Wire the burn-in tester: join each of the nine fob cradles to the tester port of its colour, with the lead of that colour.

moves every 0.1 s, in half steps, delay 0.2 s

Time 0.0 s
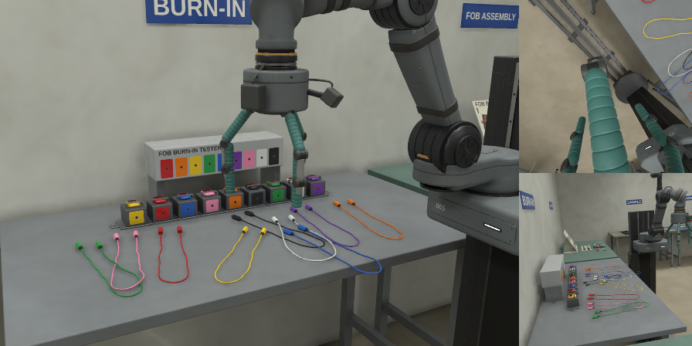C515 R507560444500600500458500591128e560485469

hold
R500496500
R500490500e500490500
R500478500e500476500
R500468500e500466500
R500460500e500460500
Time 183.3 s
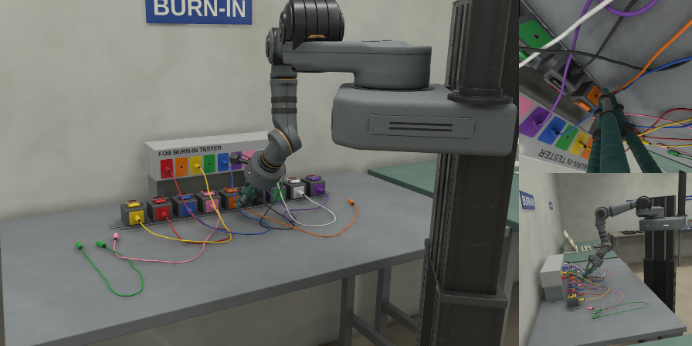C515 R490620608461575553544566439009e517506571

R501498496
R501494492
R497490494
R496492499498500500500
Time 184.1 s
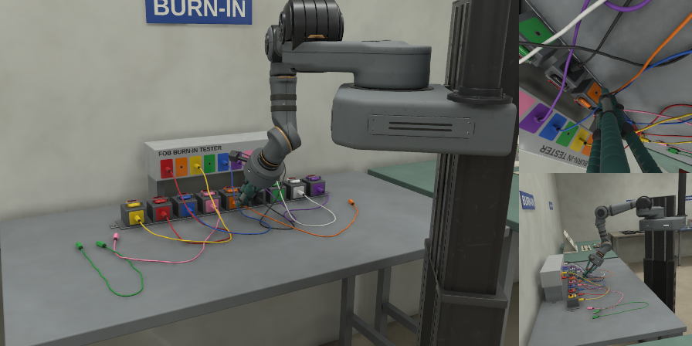C515 R489618607461575553543566439009e517504570

hold
hold
R500498500
R503500495
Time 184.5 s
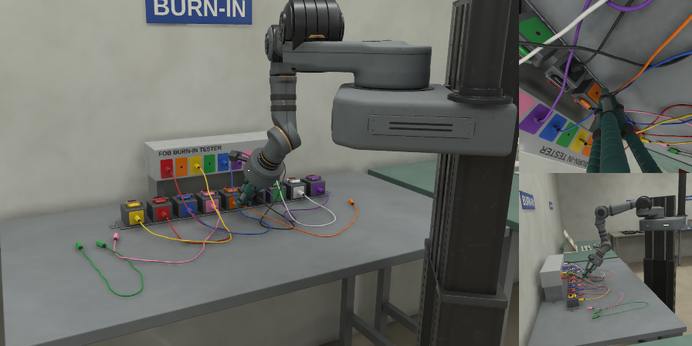C515 R489618607461575553544566439009e517504570

R505504495
R506506499
R505504503
R501502504
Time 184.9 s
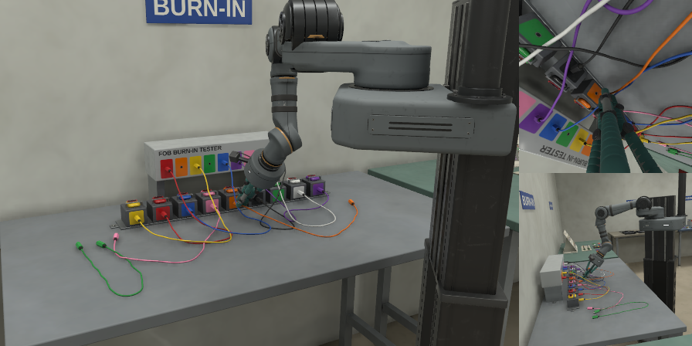C515 R490619607461575554543566439009e518505570

R497500507
R495500509
hold
hold
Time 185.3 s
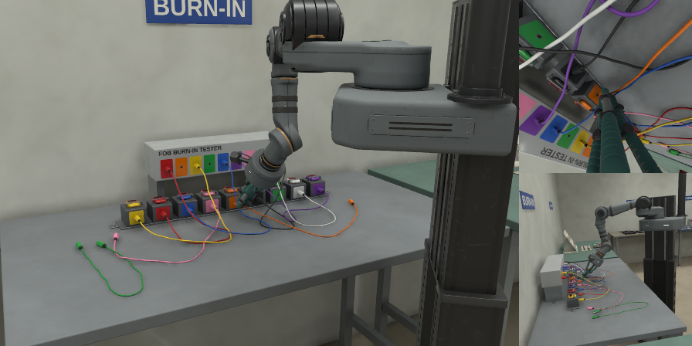C515 R490619608461575554544566439009e518505571

R494500515504500501500
R490500524
R487496533506500501500
R482494540
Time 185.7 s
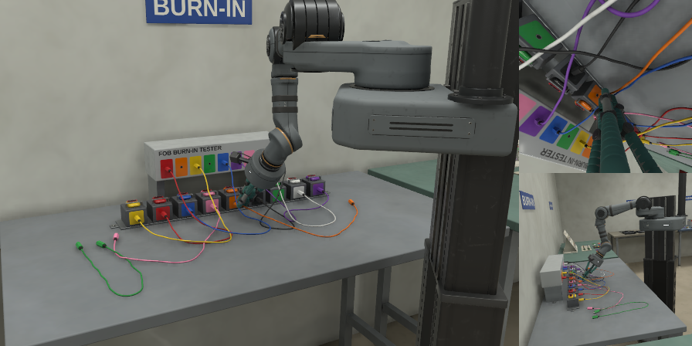C515 R490619608461575553543566439009e518505571

R481494542
R480496538
R484498525509498505500
R485498517507500503500
